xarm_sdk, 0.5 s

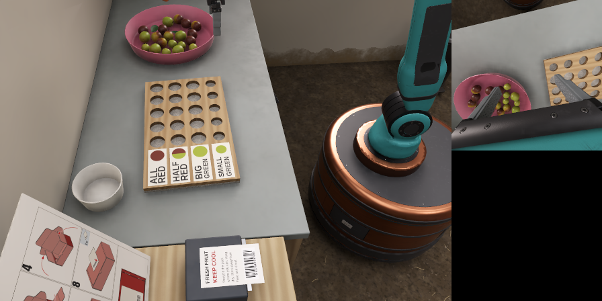R 728 -50 171, 0 1 -100, -12 99 1, 110. Camera 703 901 721, -1 -64 -77, -100 1 0
arm.set_servo_cartesian([728.0, -50.0, 171.3, 179.7, -0.1, -173.4])
arm.set_gripper_position(850)

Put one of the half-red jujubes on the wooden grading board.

arm.set_servo_cartesian([806.6, -173.2, 167.6, 179.7, -0.1, -172.2])
